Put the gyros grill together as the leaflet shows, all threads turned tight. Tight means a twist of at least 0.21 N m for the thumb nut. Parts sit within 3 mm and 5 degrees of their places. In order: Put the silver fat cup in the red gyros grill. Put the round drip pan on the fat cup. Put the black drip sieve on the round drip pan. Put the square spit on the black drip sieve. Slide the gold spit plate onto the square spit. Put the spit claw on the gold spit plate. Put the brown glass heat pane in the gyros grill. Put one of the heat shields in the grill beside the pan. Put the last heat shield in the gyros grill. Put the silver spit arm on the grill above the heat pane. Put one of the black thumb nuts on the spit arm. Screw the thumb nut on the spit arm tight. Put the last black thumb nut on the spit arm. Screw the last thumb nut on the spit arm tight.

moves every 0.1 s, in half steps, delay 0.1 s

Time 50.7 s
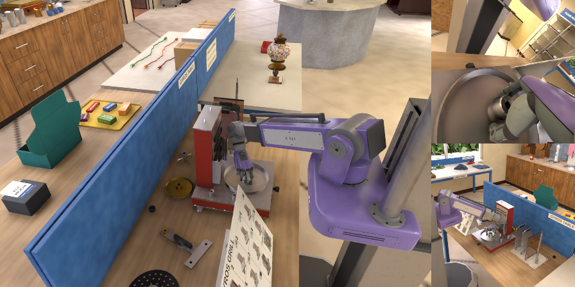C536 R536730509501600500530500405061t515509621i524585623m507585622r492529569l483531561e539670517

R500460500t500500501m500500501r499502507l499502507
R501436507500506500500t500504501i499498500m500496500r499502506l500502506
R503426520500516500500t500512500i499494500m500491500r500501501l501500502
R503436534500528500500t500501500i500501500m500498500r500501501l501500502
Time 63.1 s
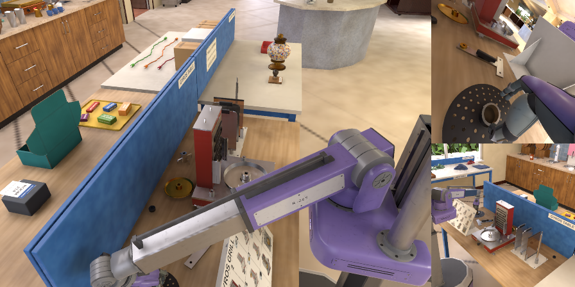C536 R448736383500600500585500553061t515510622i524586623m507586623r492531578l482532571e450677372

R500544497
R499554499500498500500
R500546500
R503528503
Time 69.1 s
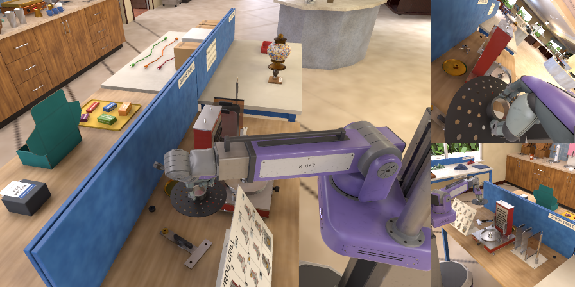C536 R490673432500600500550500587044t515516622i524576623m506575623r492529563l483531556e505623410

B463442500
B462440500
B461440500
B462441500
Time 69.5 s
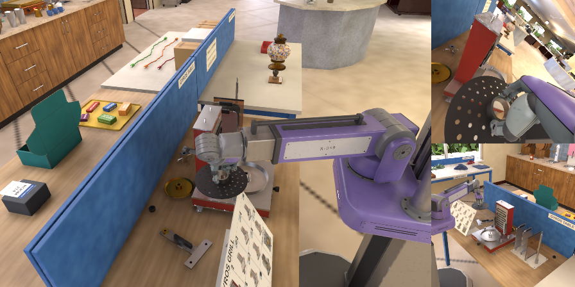C536 R509673451500600500550500587044t515516622i524576623m506575623r492529563l483531556e524623429

B464444500
B467449500
B471455500
B476462500
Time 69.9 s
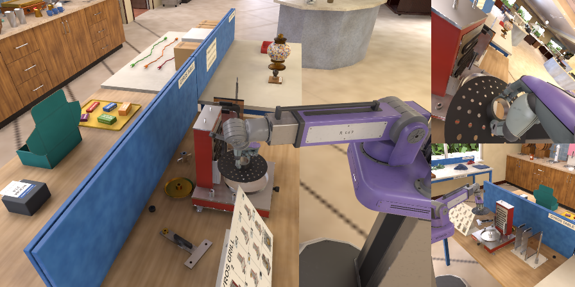C536 R529673471500600500550500587044t515516622i524576623m506575623r492529563l483531556e543623449

B481471500
B486480500
Rt502523495i498488499m501489497l501500501 B493489500
hold
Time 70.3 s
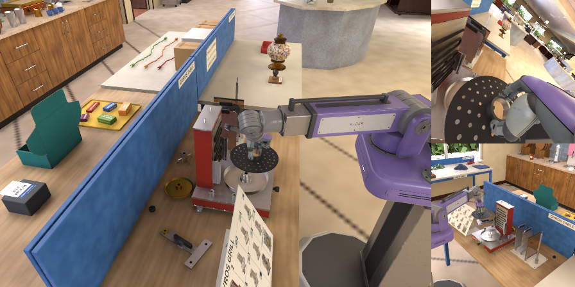C536 R540673481500600500550500587044t515516622i524576623m506575623r492529563l483531556e554623459

hold
hold
hold
hold
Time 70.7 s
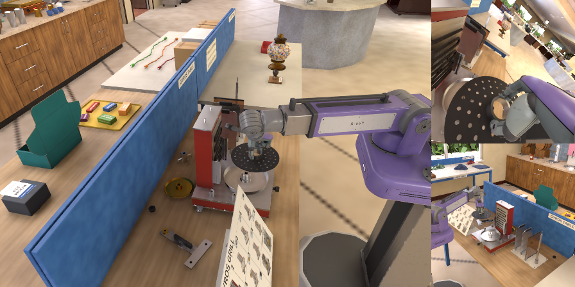C536 R540673482500600500550500587044t515516622i524576623m507575623r493529564l483531556e555623460

hold
R501500504
R500516514500496500500
R497534528500492500500
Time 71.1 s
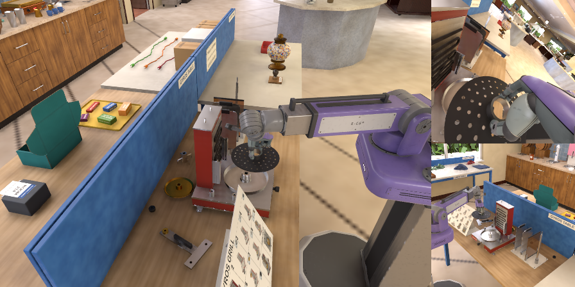C536 R540673482500600500549500587044t515516622i524576623m507575623r493529564l483531556e555623460

R493560547500486500500
R491578559500482500500
R491586565500478500500
R491588568500478500500
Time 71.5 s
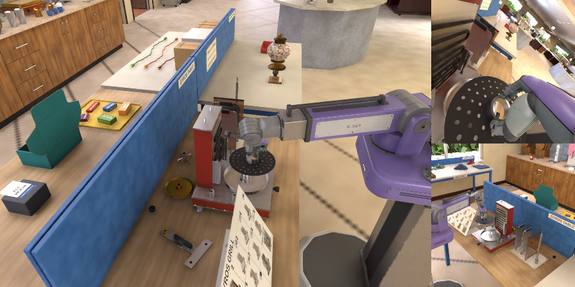C536 R539686491500600500540500591044t515516622i524576623m507575623r493529564l483531556e556632466

R491590568500478503500
R490588566500480503500
R493580558501482501500t503523494i498488498
R494572545501486501500
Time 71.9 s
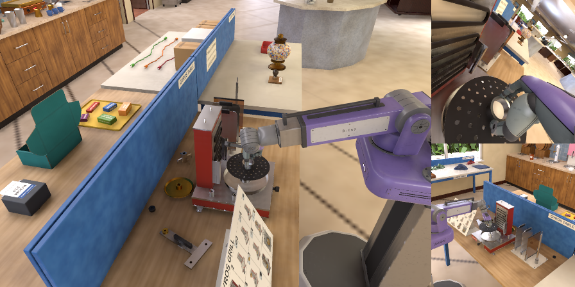C536 R537705504500600499527501596044t515516622i524576623m507575623r493529564l483531556e557647476

R497554525501490501500
R500538511500496500500
R501518501
hold
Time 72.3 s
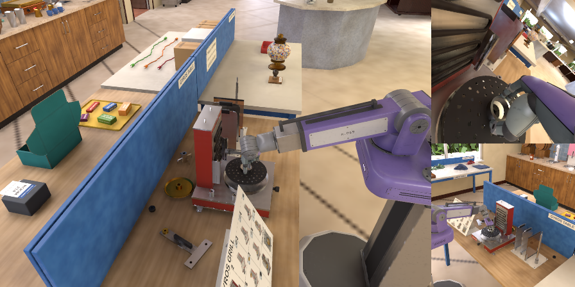C536 R536716509500600500521500598044t517516622i523576623m507575623r493529564l483531556e558657480

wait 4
Rt500523494m499489497
hold
hold
R504504504
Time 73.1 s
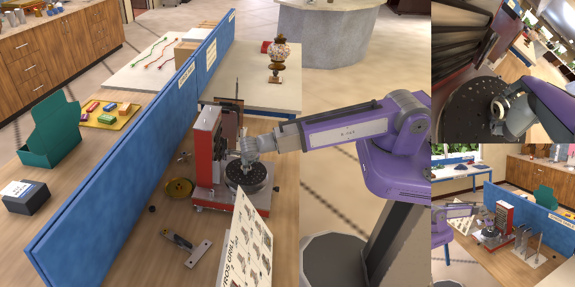C536 R536716509500600500521500598044t516516622i523576623m506575623r493529564l483531556e558658480

R504514507
R504518507
R503518503
R504522501
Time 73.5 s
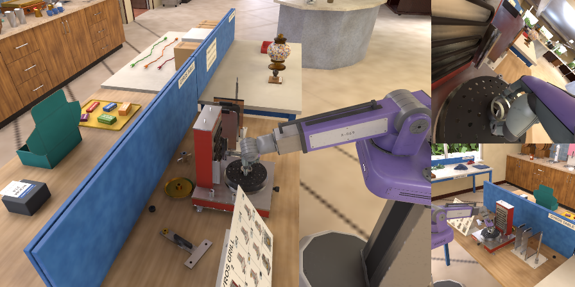C536 R536718509500600500521500598044t516516622i523576623m506575623r493529564l483531556e558660481

R501526501
R501526501
R501522501
R503514500
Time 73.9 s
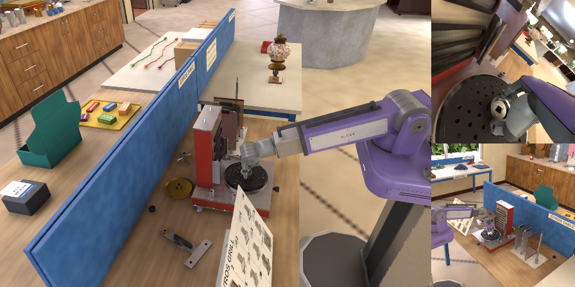C536 R536724510500600500522500598044t516516622i523576623m506575623r493529564l483531556e558664481

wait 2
R501502501t500517496i499491499m500492498
Rt500506499i500497500m500497499r500500499
R501502501t500499500i500501500m500501500r500500499l499500500
Rr499500500l499500500
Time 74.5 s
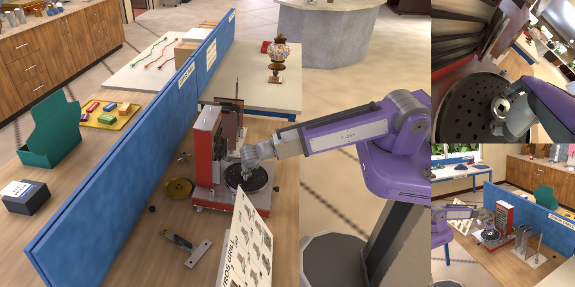C536 R536726509500600500522500598046t516515622i523576623m506576623r493529564l483531556e558666481

R501502501i500501500m500501500r499500500l501500500
Rt500499500i500501500m500501500r500500501l501500500
Rt500497500i500503500m500503500r501500500
Rt500494500i500507500m500507500r500500503l500500502
Rt500492500i500509500m500509500l500500508
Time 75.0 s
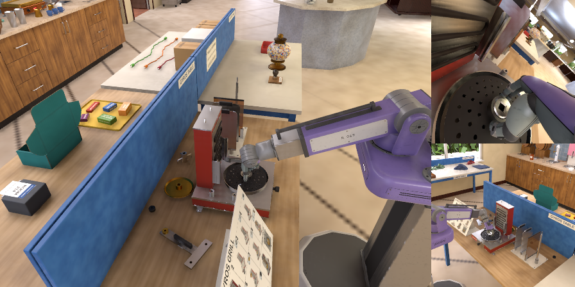C536 R536726509500600500521500598050t515513622i523578623m506578623r493529564l483531556e558667481

Rt500496500r499501509l500501510
Rm500504500l500500506
R501492501l500500506
R501468501r499501503l500501506
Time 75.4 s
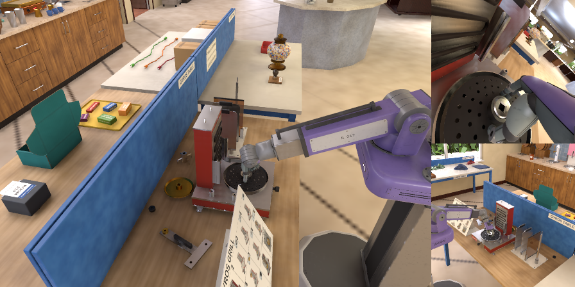C536 R536726509500600500521500598065t515507622i523587623m506586623r492529572l482531564e558667481

R501444501r500501503
R501436501r500501503l500501502
R501446501r500501502l500501502
R501470501
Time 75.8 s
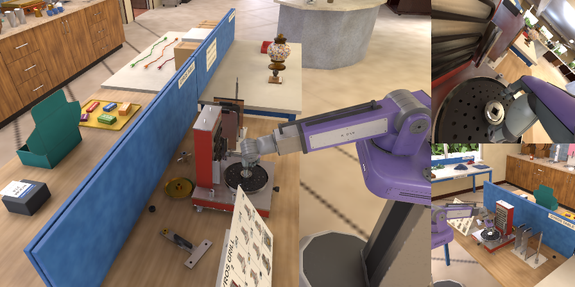C536 R536717510500600500521500598065t515507622i523588623m506587623r492531577l482532569e558659481

hold
hold
hold
hold
hold
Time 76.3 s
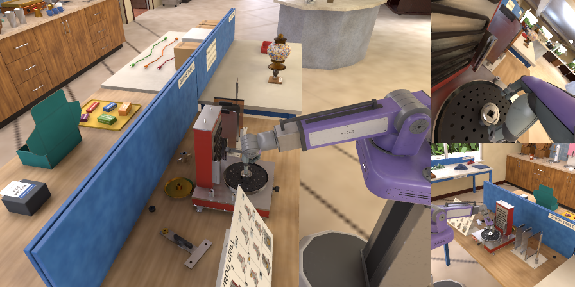C536 R536714510500600500521500598065t515507622i523588623m506587623r492531578l482532570e558656481

hold
R500500500
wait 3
Ri500501500m500499500
Rt499496500i498505499m499487497
Rt499489500i495511497m499467487
Rt500485500i494514496m500456472
Rt500486499i494511496m500466471
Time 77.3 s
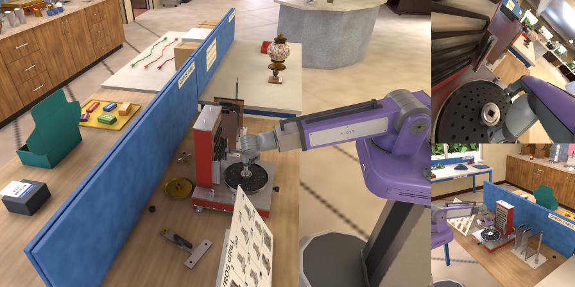C536 R536714509500600500521500598064t515504622i521592622m506573620r492531578l482532570e558656481

Rm501482481
Rt500496500m501494492
Rm501496493
Rt500502500
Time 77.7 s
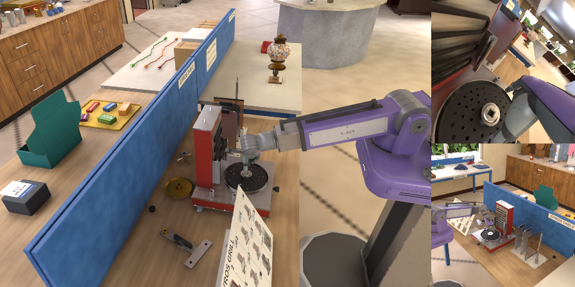C536 R536714509500600500521500598066t515490622i515603619m506539593r492531578l482532570e558656481

R504492513t500506500i500497501
R505482531t500509500i500494502
R510466555500500503500t500511500i500491503
R511452576t500511500i500489503
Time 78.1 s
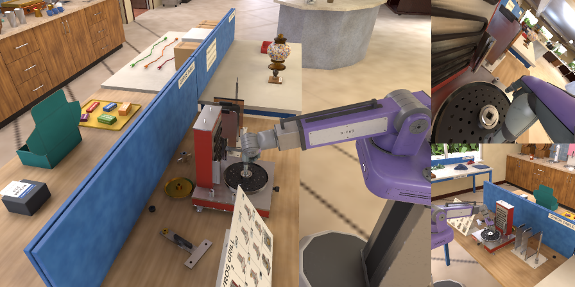C536 R537712512500600500521500598059t515495622i515601619m507536587r492531578l482532570e559655483

R514444591501500504500t500511500i500489502
R514442596t500511500i500489502
R514444596501500504500t500509500i500489501
R512444595t500507500i500491501
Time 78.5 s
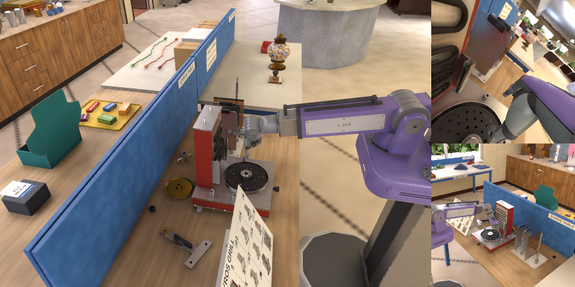C536 R539702528498600500521501598039t515508622i515587622m507536587r492531578l482532570e562647496

R509444595503502503500t500505500i500490500
R506446595503502503500t500504500i500490500
R502448596503500503500t500505500
R501450598503500503500t500507500i499493500
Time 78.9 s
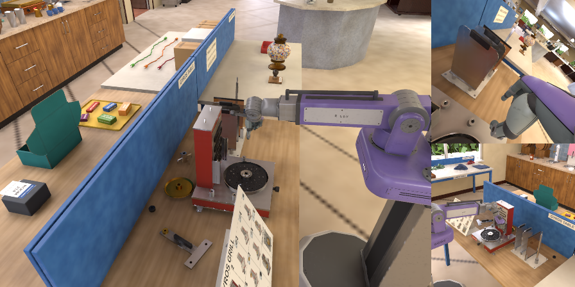C536 R541691547496600500522501598025t515516622i515575623m507536587r492531578l482532570e564638511

R495450598503500503500t500507500i499495500
R491450599t500507500i500496500
R488452599t500503500
R488454599503500503500t500504500
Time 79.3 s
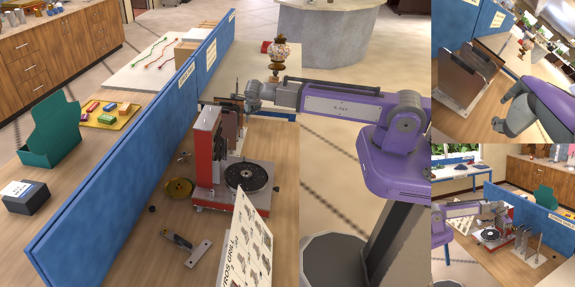C536 R540682567495600500522501598014t515523622i515568623m507536587r492531578l482532570e563630527

R488456599t500503499i500496500
R488454599t501509498i501491499m500499497r500499497l501500498
R488454599501500501500t500501500i499500500m499500500r499500500l501500501
R488454599501500504500t500500501i500503500
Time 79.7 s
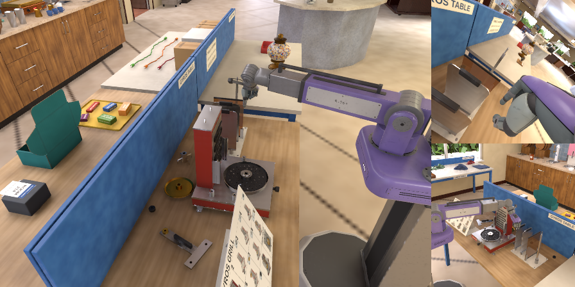C536 R537673587494600501522500598007t515528622i516564622m507536586r492531578l482532570e559623545

R489456600t499498501r500500501l500500502
R489456600m500500501
R489458600
R489458600503500503500
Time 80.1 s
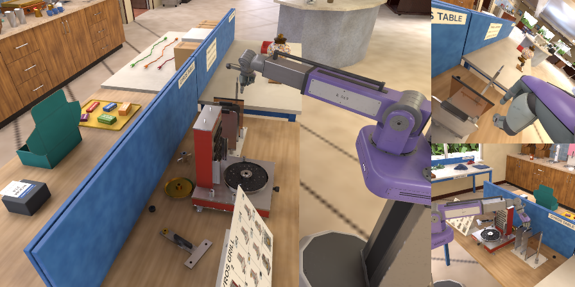C536 R535664607492600501522501598008t515528622i516566622m506536587r491531578l482532570e556616563

R489458600
R491458599501502504500
R491464593
R492476583
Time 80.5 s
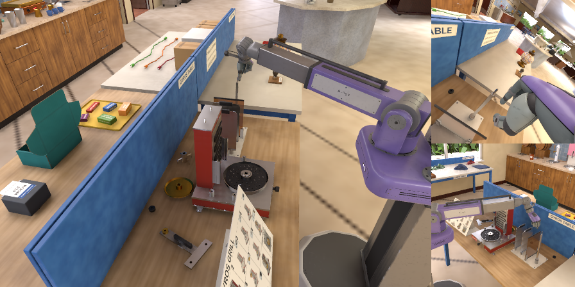C536 R532656627491600501522501598008t515528622i516566622m506536587r491531578l482532570e553609581

R494496557
R498514527
R501518504
R503510497501500501500
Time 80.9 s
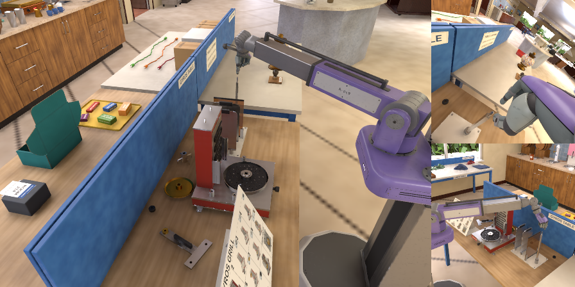C536 R531655640490599501522501597008t515528622i516566622m506536587r491531578l482532570e551607593

hold
hold
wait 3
R501496496
hold
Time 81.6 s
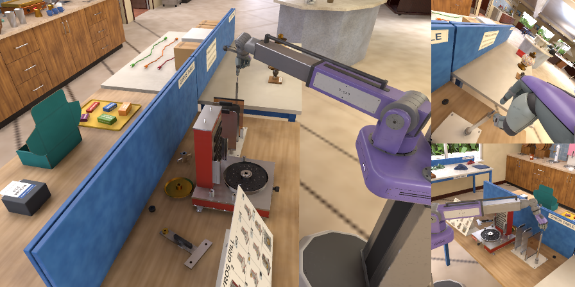C536 R531656639490599502522501597008t515528622i516566622m506536587r491531578l482532570e551609593

hold
hold
R503520500
R501542501
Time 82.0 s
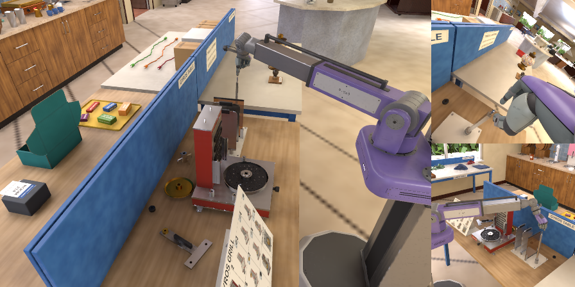C536 R531656639490599502522501597008t515528622i516566622m506536587r491531578l482532570e551609592

R501552501
R500546500
R501540499
R501538499
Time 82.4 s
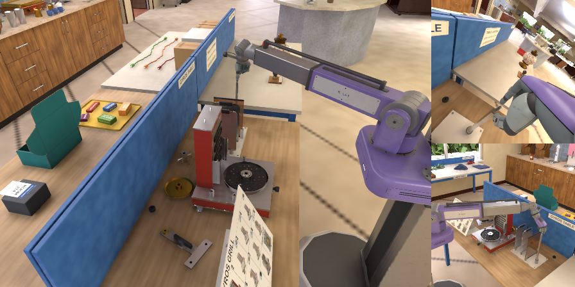C536 R531665639490599502522501597008t515528622i516566622m506536587r491531578l482532570e551616592

R501536499
R501532499
R501520499
R501506499
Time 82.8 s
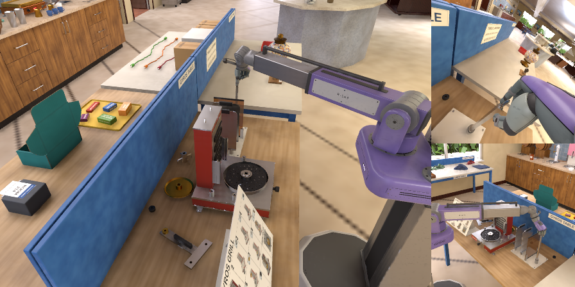C536 R531673639490599502522501597008t515528622i516566622m506536587r491531578l482532570e551623592

hold
hold
R503500500t500504500i499502501
R503502500t500506500i499500500
R501502499i500499500
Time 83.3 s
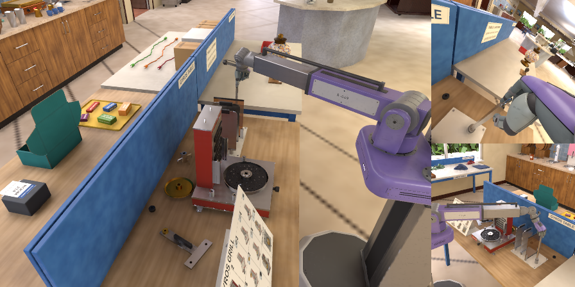C536 R531674639490599502522501597008t515529622i515567623m506536587r491531578l482532570e551624592

Rt500505500i500496500
Rt500504500i500498500
Rt500504500i500498500
Rt500504500i500497500
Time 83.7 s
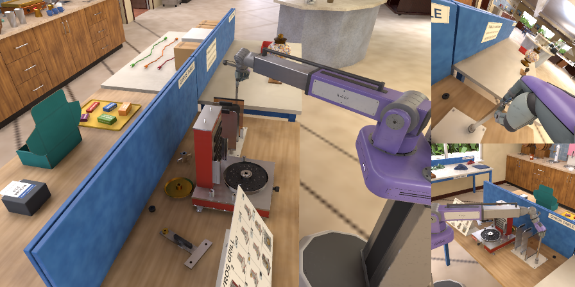C536 R531674639490599502522501597000t515535622i515565623m506536587r491531578l482532570e551625592

Rt500504500i501496500
Rt500504500i501495499
Rt500503498i500497499
Rt501511495i501490498m500499497r500499497l501500498
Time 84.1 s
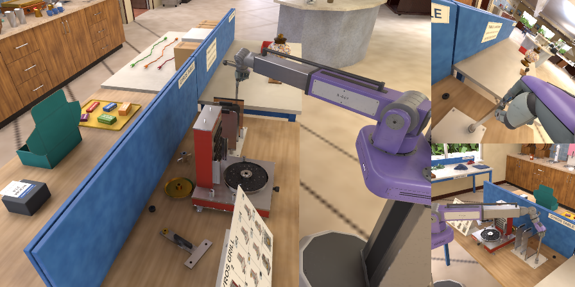C536 R531674639490599502522501597000t515538623i516563622m506536587r491531578l482532570e551625592

Rt502519491i502482495m501498496r500499496l502499496
Rt503521490i504479493m501498496r500499496
Rm501498496r500499496l502499496
Rt503522490m500498496r500499496l502499496
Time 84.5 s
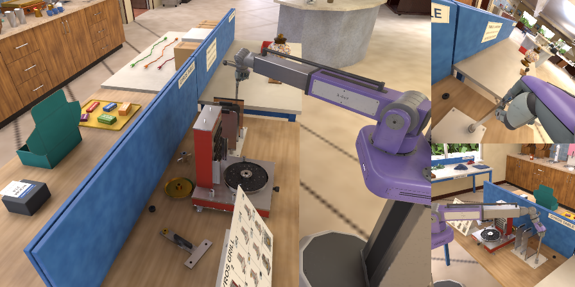C536 R531674639490599502522501597000t515539622i516561622m506535585r492530575l483531567e551625592

R501490499m500498496r500499496
R501478499t502521490i501480493m500498496r500499496l501499496
R501460499m500498496r500499496
R503442500
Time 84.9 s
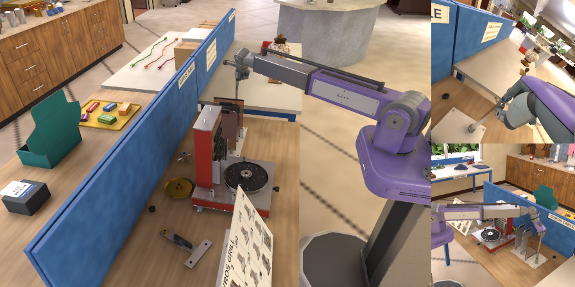C536 R531674639490599502522501597000t516539622i519560622m507534582r492529572l484530563e551624592

R504430499m500499496r500499496l500500498
R503428497t503521490m500499496r500499496
R503436497
R504462496m501499496r500500496l500501499
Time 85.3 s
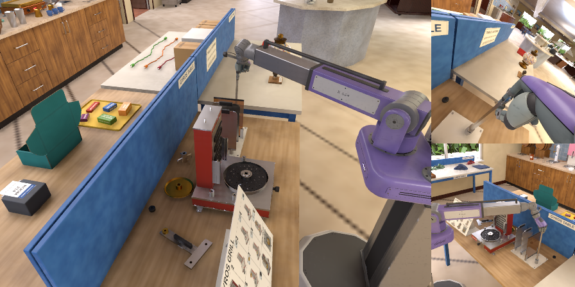C536 R531662639490599502522501597000t515540622i519561622m506533579r492528568l483530559e551614592

R509482492t504521490m501499496
R514490486
R519484479m500499496r500501498l501501499
R526478472
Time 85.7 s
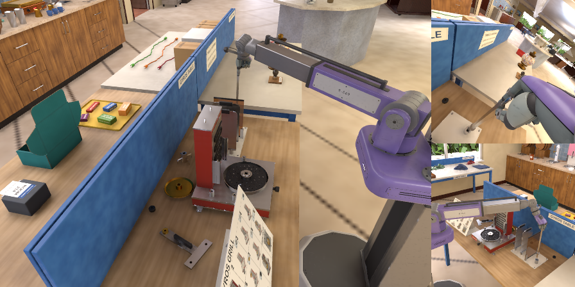C536 R532657638490599502522501597000t515540622i519561622m507533575r492528566l483530558e552610591

R533472462t505521490m500500496r500501498
R538468454
R540466444
R541466434
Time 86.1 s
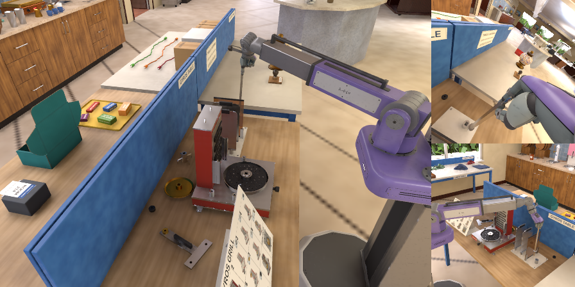C536 R538653632489599502522500597000t516539622i519561622m507532571r492529564l483531556e558606585

R539466425
R533468420
R525472414
R515476410
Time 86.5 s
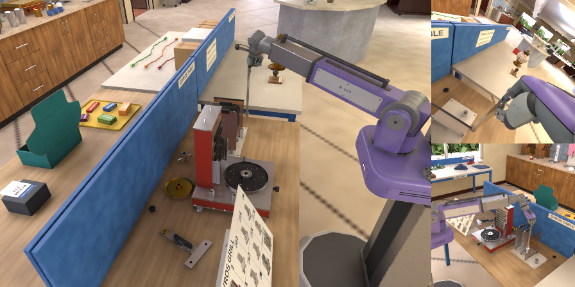C536 R545647617489599502522500597000t516540622i519561622m507532571r492529564l483531556e566602571

R508482405t506521490m500500499r499500498
R502486405
R498488401
R494490400
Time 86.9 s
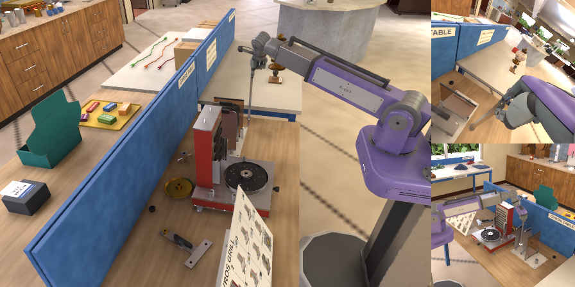C536 R547644599489599502522500597000t517539622i519561622m507532570r492529564l483531556e569599554

R491492400
R491494400
R489494398
R489494398
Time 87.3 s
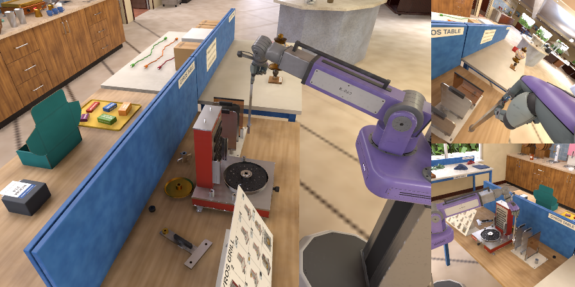C536 R545643579489599503523500597000t518539622i519561622m507532570r492529564l483531556e568599537

R489492398
R491494400500498500500
R489494401
R489494401
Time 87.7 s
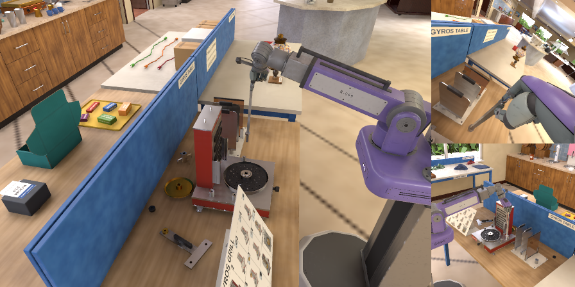C536 R542642559489599503522500598000t518539622i519561622m507532570r492529564l483531556e568599520

R489494401
R491494400
R491494402
R491496405
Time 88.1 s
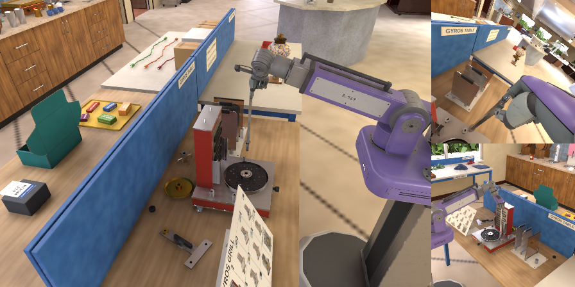C536 R540642539490599503522499598000t518539622i519561622m507532570r492529564l483531556e567599503

R491498411
R491500417
R492502429
R495506441
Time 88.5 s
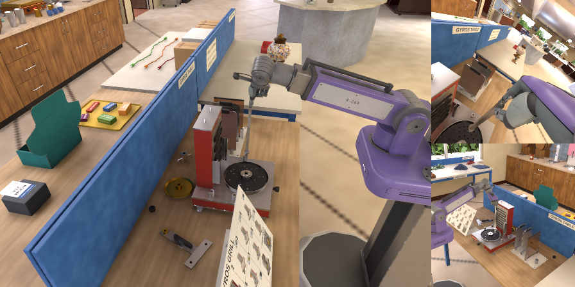C536 R538642521489599503522499598000t518539622i519561622m507532570r492529564l483531556e565599489

R495508455
R497508466
R497506477
R500506486
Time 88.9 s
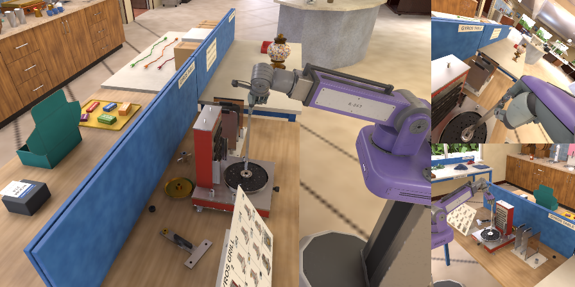C536 R537644511490599503522499598000t518539622i519561622m507532570r492529564l483531556e564600481

R501504493
R501502499
hold
hold
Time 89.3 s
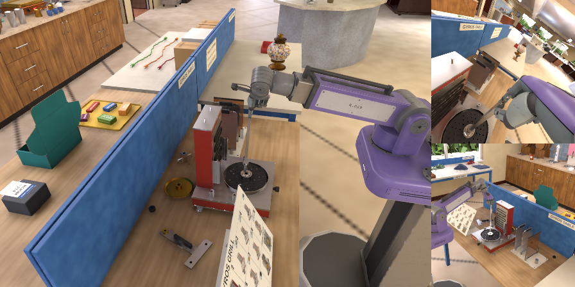C536 R536645508490599503522500598000t518539622i519561622m507532570r492529564l483531556e564602479

hold
hold
hold
R503498503
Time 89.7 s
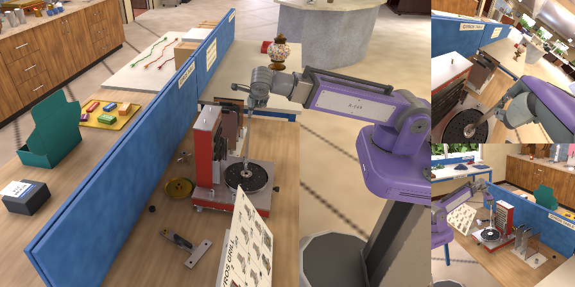C536 R536646509490599503522500598000t518539622i519561622m507532570r492529564l483531556e564602479

R504498504
hold
hold
hold
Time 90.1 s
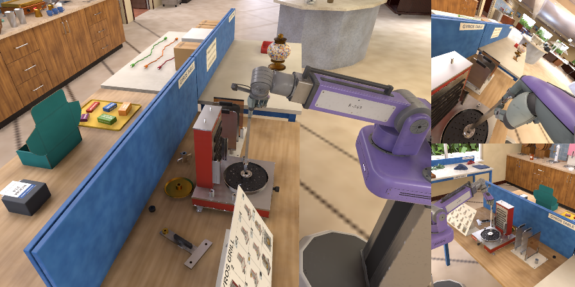C536 R536646509490599503522500598000t518539622i519561622m507532570r492529564l483531556e564602479

hold
hold
hold
hold
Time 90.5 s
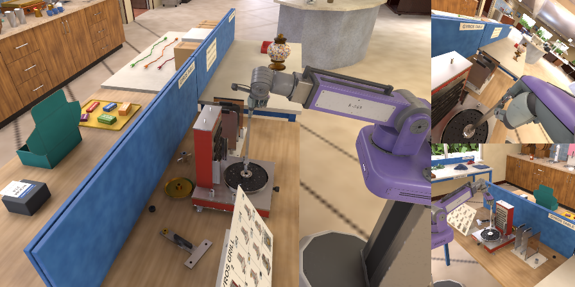C536 R536646509490599503522500598000t518539622i519561622m507532570r492529564l483531556e564602479

hold
hold
R504498501
R504500501500502500500
